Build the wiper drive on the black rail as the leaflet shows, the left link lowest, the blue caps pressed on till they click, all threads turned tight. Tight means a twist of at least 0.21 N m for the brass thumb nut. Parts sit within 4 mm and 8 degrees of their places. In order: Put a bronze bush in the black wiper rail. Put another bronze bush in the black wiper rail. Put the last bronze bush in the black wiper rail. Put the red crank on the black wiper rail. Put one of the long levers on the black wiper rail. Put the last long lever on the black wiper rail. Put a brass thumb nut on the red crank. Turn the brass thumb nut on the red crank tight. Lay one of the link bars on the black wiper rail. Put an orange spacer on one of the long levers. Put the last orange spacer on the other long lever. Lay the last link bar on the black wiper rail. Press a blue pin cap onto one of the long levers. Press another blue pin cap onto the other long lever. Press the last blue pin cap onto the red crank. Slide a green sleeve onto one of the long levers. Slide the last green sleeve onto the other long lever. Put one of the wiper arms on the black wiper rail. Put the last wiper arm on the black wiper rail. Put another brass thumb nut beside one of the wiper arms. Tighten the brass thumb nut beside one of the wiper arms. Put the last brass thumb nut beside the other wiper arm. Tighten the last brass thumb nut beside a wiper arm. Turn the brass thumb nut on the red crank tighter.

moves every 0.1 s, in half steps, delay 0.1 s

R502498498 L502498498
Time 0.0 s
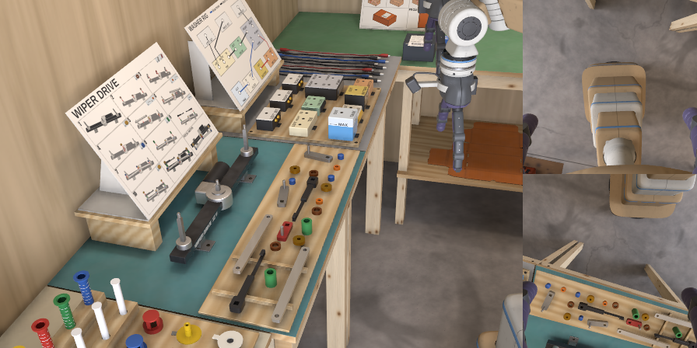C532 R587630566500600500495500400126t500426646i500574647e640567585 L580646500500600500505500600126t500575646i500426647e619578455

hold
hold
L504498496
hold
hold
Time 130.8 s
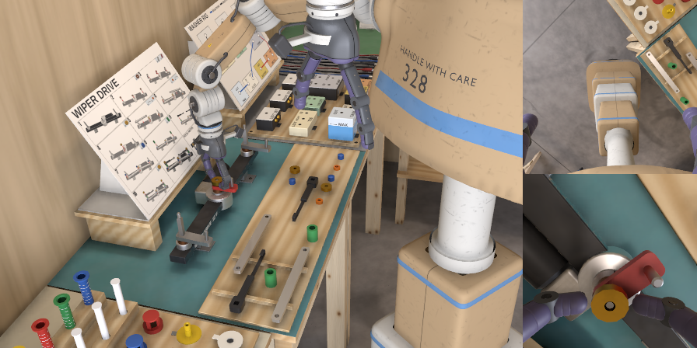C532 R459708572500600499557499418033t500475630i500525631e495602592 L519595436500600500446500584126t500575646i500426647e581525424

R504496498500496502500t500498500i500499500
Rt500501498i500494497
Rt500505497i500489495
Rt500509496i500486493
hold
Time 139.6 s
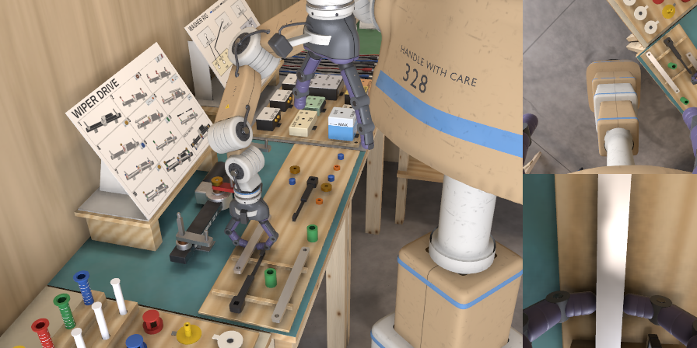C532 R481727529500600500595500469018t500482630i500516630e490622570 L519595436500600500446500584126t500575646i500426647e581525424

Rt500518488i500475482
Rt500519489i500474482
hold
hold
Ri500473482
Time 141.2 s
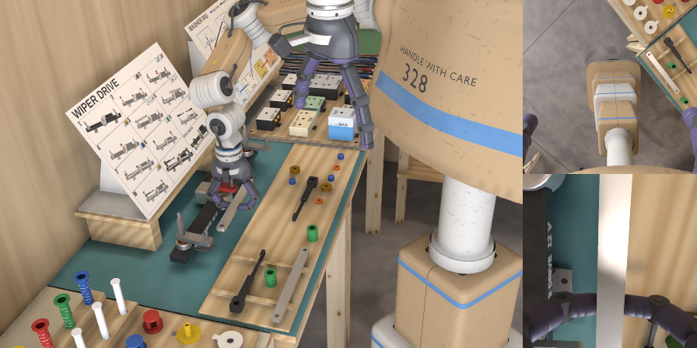C532 R471703538500600499597500475013t500485629i500515629e488606582 L519595436500600500446500584126t500575646i500426647e581525424

R492476510
hold
R502496500500500500500
hold
hold
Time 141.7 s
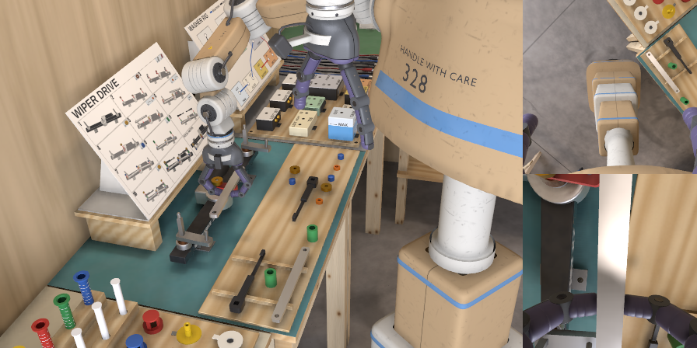C532 R468698541500600500597500477013t500485629i500515629e488603583 L519595436500600500446500584126t500575646i500426647e581525424

hold
R496500502506500498500
R488506503512500499500
R480514505518500497500e474512449
R476518507522500495500e471508439
R482516505518500497500e478510447
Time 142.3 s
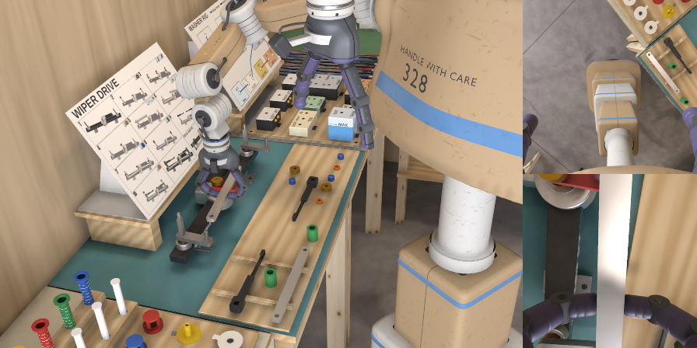C532 R465700542502600507597500477013t500485629i500515629e486605578 L519595436500600500446500584126t500575646i500426647e581525424

R496512502510500498500e489506470
R502510502506500500500
R502506500
hold
R504498498502500500500
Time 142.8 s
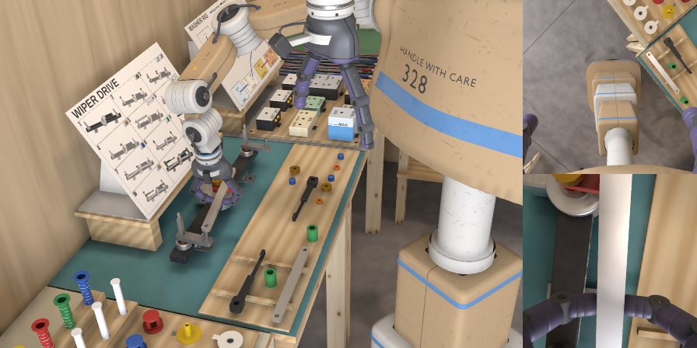C532 R462704543504599516597500477013t500485629i500515629e482607570 L519595436500600500446500584126t500575646i500426647e581525424

R504498498
R504498500502498500500
R504498502502498500500
R504498502502500500500
R504500500
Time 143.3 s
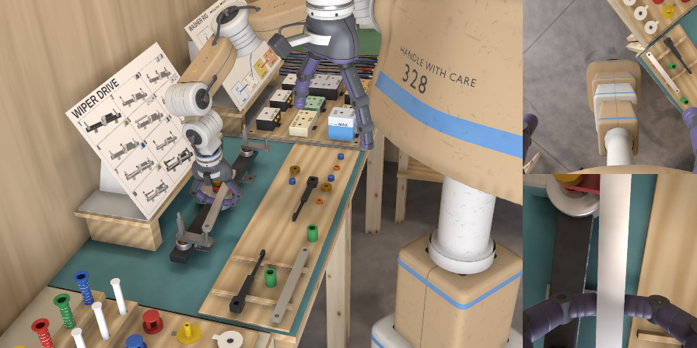C532 R462705543504598518598500478013t500485629i500515629e482607569 L519595436500600500446500584126t500575646i500426647e581525424

R504500498
R502502496496500502500
R502502496494500502500
R502502498494500502500
R502504498494500502500
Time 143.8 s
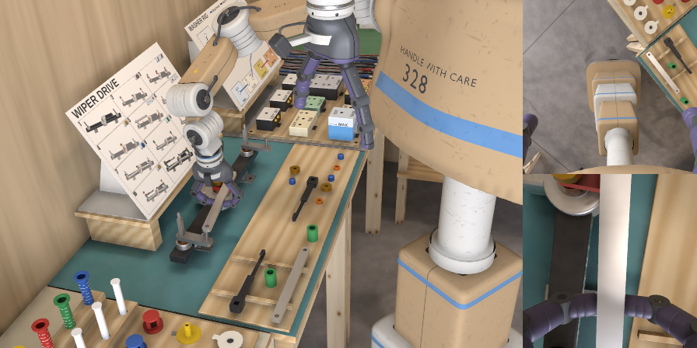C532 R462706543503599516597500478013t500485628i500515629e482607570 L519595436500600500446500584126t500575646i500426647e581525424

R502504498
R504504498
R504500500498502500500t500512495i500480488
Rt500512494i500480487
R506496502498500502500t500499505i500500505
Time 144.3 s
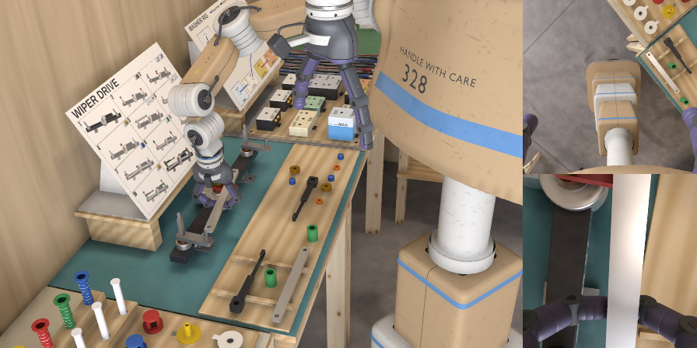C532 R462707542503599513597500477000t500493625i500504626e483608571 L519595436500600500446500584126t500575646i500426647e581525424

R504498502498498502500t500498503i500500502
R502500500t500506497i500490494
R502500498498500500500t500516489i500477482
Rt500518486i500474477
R504498498t500517487i500475478
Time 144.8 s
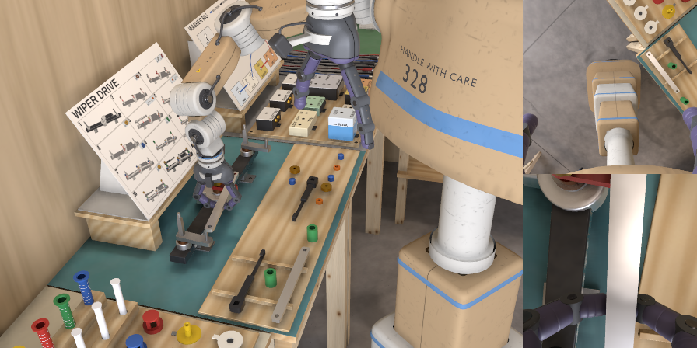C532 R462708543502599511597500477000t500493629i500504629e484608572 L519595436500600500446500584126t500575646i500426647e581525424

hold
Ri500474479
hold
Rt500514489i500477482
R502496500500500502500t500511492i500482486
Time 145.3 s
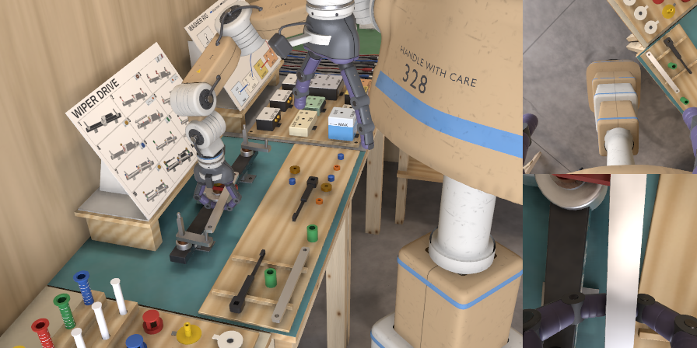C532 R462708543502599511597500477000t500494628i500504629e484608572 L519595436500600500446500584126t500575646i500426647e581525424

R502494500502500504500t500507495i500488491
R504494500502500504500t500503497i500494495
R504494500500500504500t500498500i500500499
R502494500500500504500t500497500i500502500
R502494500502500504500
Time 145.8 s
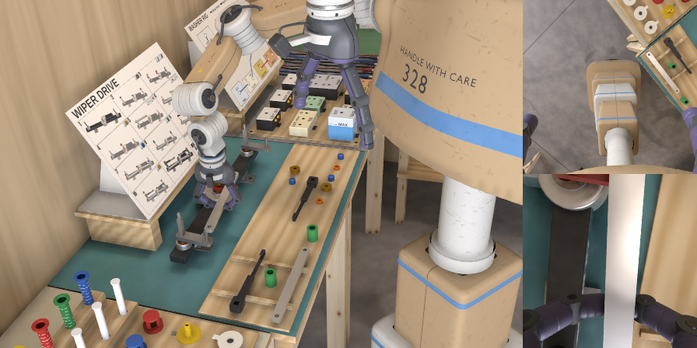C532 R462708543500599511597503477000t500492629i500505629e484608573 L519595436500600500446500584126t500575646i500426647e581525424

R502494500502500504500t500500499i500499499
R500496500t500509494i500487491
R498496500t500516489i500478482
R498496500t500517488i500476479
R498496500t500516489i500476481
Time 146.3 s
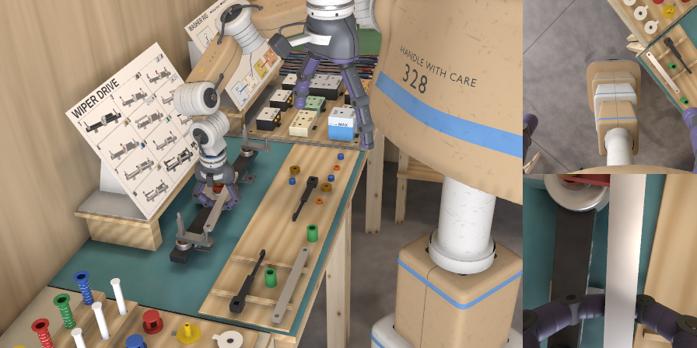C532 R462707543497599512597505477000t500493627i500504628e484608573 L519595436500600500446500584126t500575646i500426647e581525424

R498496500t500516489
R498496500t500514490i500478483
Rt500514491i500478484
hold
Ri500478483
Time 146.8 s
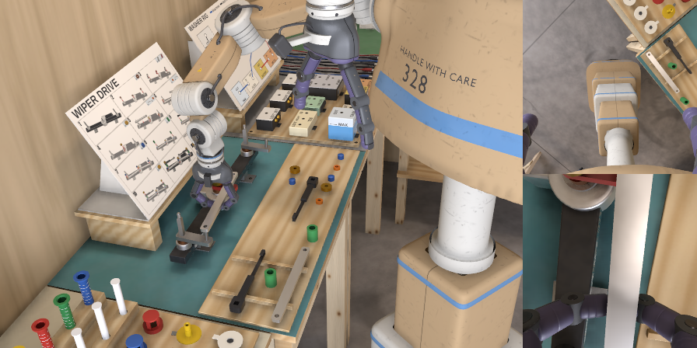C532 R460707543498599512597505477000t500494628i500504629e484608573 L519595436500600500446500584126t500575646i500426647e581525424

Rt500515490
hold
hold
R502494498i500477482
R502494498500498500500
R502496496
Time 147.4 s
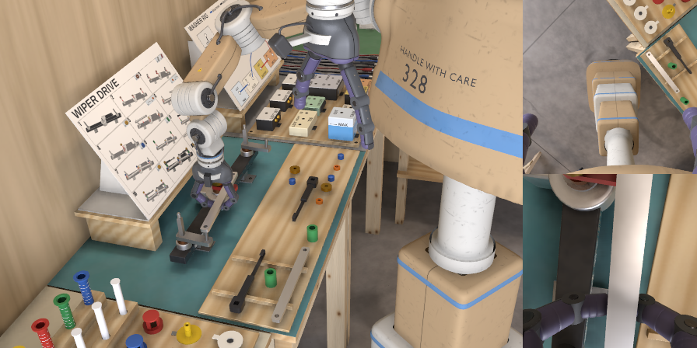C532 R460707543497599512597505477000t500494629i500504629e484608573 L519595436500600500446500584126t500575646i500426647e581525424

R502496496500498500500
R502496496500498502500
R502496496500498502500
R502496498500498500500
R502496496
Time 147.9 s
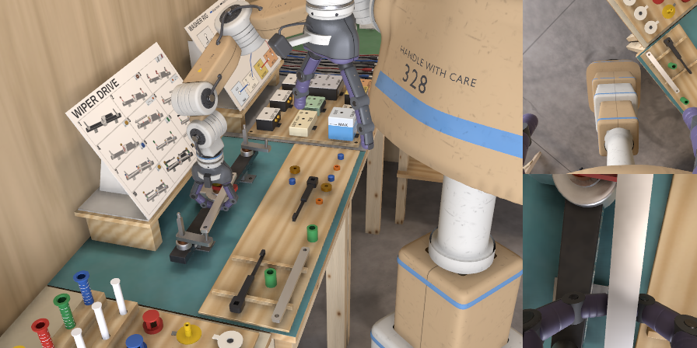C532 R460707542497599512598506479000t500494629i500504629e484608572 L519595436500600500446500584126t500575646i500426647e581525424

R502496496500498500500
hold
hold
Rt500513491i500480485
Rt500509494i500484490
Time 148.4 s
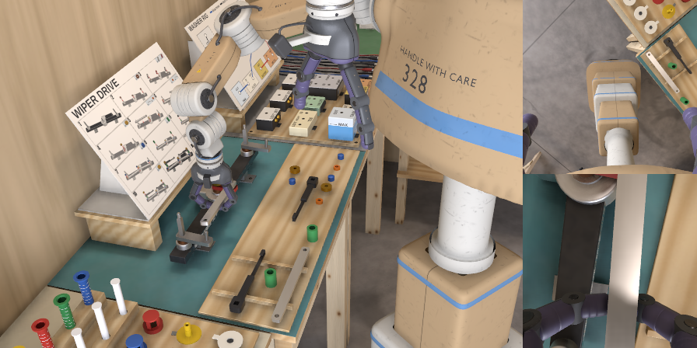C532 R460707542497599512598505481000t500494629i500504629e484608572 L519595436500600500446500584126t500575646i500426647e581525424

Rt500508495i500487492
R504498500
R504502500i500486490
R502506500t500509494i500485490
R502506500t500510494
